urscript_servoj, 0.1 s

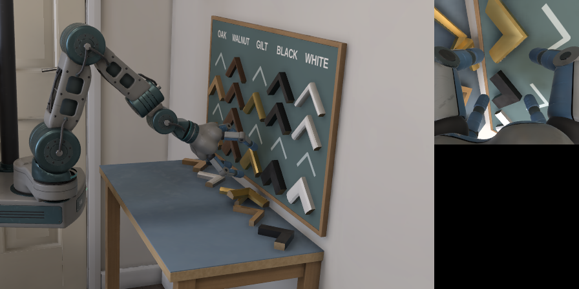R joints 65 -85 8 133 3 -25 47, 619 12 152, 86 26 -44, 51 -58 64, 99, tips 0 -59 157, 59 0 158, 0 59 157, -59 0 158. Torso joints 460. Base. Camera 406 -1628 641, 9 96 -27, 100 -7 5
servoj([1.1286, -1.4804, 0.1381, 2.3211, 0.0522, -0.4308, 0.8229])
rq_move(98)
set_thumb([0.000, -0.059, 0.157])
set_index([0.059, 0.000, 0.158])
set_middle([0.000, 0.059, 0.157])
set_ring([-0.059, 0.000, 0.158])
set_torso([0.460])
set_base([0.000, 0.000, 0.0000])

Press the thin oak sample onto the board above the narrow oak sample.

servoj([1.1140, -1.3905, 0.1285, 2.2285, -0.0189, -0.1506, 0.7625])
set_index([0.060, 0.000, 0.157])
set_middle([0.000, 0.059, 0.158])
set_base([0.000, 0.000, 0.0001])
